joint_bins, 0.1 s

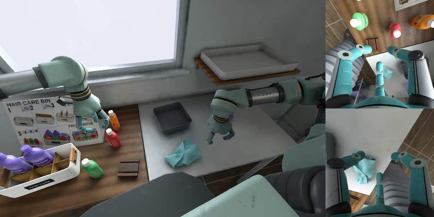R joints 102 75 -126 133 -139 95 45, 318 -400 181, -1 -19 -98, -98 21 -3, 64, tips 0 -44 147, 32 18 146, -33 19 147. L joints 99 22 -101 92 130 -101 -79, 509 85 285, -3 3 -100, 100 2 -3, 42, tips 0 29 146, 25 -14 146, -25 -15 147. Torso joints 487. Base. Head -23 46. Camera 99 -34 724, 64 -27 -72, -39 -92 0

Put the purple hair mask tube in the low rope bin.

126 127 129 118 120 136 112 83 128 130 128 131 130 128 129 127 128 128 128 128 128 128 128 128 76 128 128 128 128 128 128 128 128 128 128 128 128 128 128 128
